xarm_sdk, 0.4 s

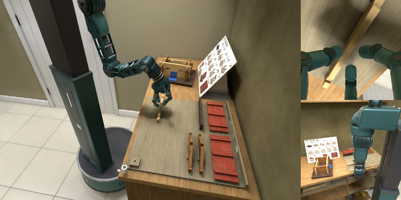R 147 -385 62, 0 0 -100, -49 87 0, 28, tips 0 -22 152, 19 11 152, -19 11 153. Base. Camera -489 -847 704, 60 50 -62, 64 -77 0
arm.set_servo_cartesian([147.2, -385.3, 62.3, 179.9, -0.2, -150.3])
arm.set_gripper_position(160)
arm.move_thumb(0.0, -22.2, 152.2)
arm.move_index(19.2, 11.1, 152.1)
arm.move_middle(-19.3, 11.1, 152.7)
base.move(0.0, 0.0, 0.0)

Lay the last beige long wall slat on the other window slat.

arm.set_servo_cartesian([148.7, -386.4, 40.0, 179.9, 0.3, -150.3])
arm.set_gripper_position(162)
arm.move_thumb(0.0, -22.3, 152.8)
arm.move_index(19.0, 11.6, 152.0)
arm.move_middle(-19.0, 11.5, 152.7)
